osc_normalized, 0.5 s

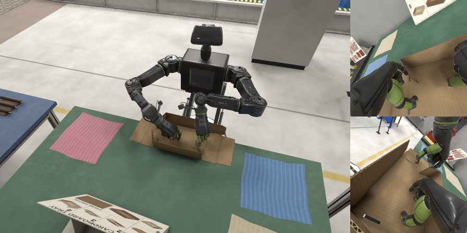R 513 -62 12, 0 2 -100, -1 100 2, 41, tips 14 10 118, 15 88 121, 6 44 74, -10 40 66, -22 39 59. L 513 94 59, 0 0 -100, -92 -40 0, 43, tips 15 -7 120, 15 -87 120, 6 -43 74, -10 -40 66, -22 -39 60. Base. Camera 1233 219 1014, -64 -23 -73, -32 95 -2

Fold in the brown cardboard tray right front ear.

[0.001, -0.002, 0.000, 0.000, 0.000, 0.000, 0.48, 0.007, 0.000, 0.000, 0.006, -0.011, -0.004, 0.000, 0.000, 0.000, 0.000, 0.000, 0.000, 0.000, 0.000, 0.000, 0.041, -0.078, -0.001, 0.004, -0.008, 0.030, 0.10, 0.000, 0.000, 0.000, 0.002, -0.011, 0.005, 0.000, 0.000, 0.000, 0.000, 0.000, 0.000, 0.000, 0.000, 0.000, 0.000, 0.000, 0.000]
